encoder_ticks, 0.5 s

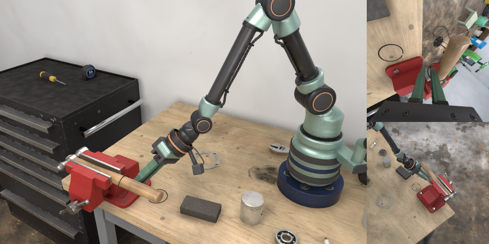R joints 4 26 129 -20 50, 489 -32 89, 71 -5 -70, 58 60 55, 12. Camera 517 614 618, -20 -85 -48, -97 23 -1
2091,2345,3514,1818,2620,12

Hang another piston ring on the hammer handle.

2092,2250,3545,1933,2547,12
